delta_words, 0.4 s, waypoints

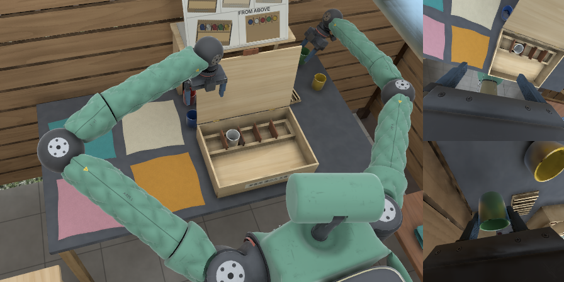R 532 1329 1401, -45 87 -22, 45 0 -89, 57. L 50 1046 876, 0 100 0, 94 0 35, 110. Base. Camera 1450, 6 83 55, 100 -7 0

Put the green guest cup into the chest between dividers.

R right 24 up 35 near 152 tipaway 0 close 4 L right 1 near 1 tipaway 0 B500500500
